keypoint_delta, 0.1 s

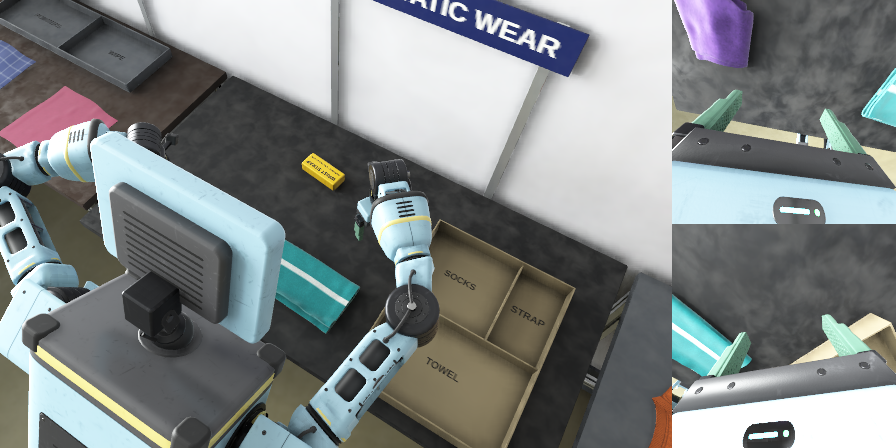R 109 1094 667, -2 100 3, 88 0 48, 101. L -400 1058 720, 1 100 1, 86 0 -52, 110. Base. Camera 1184, 0 85 52, 100 0 0

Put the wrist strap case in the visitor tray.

R500501502501500499501501499 L501501502500500499500500499 B524497547
